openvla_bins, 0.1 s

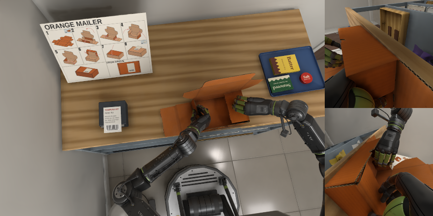R 358 -16 985, -21 -29 93, -97 15 -17, 36, tips 18 26 124, 16 86 124, 4 68 123, -13 71 122, -28 73 110. L 158 15 1021, -18 -67 72, -98 8 -17, 0, tips 16 -40 123, 22 -53 126, 4 -50 124, -12 -51 119, -27 -47 109. Base. Camera 1026, 1 -24 -97

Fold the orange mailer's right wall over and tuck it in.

128 128 128 128 128 128 59 128 123 130 128 131 129 128 130 128 128 128 128 128 128 128 128 128 128 128 128 128 0 128 128 128 128 128 128 128 128 128 128 128 128 128 128 128 128 128 128
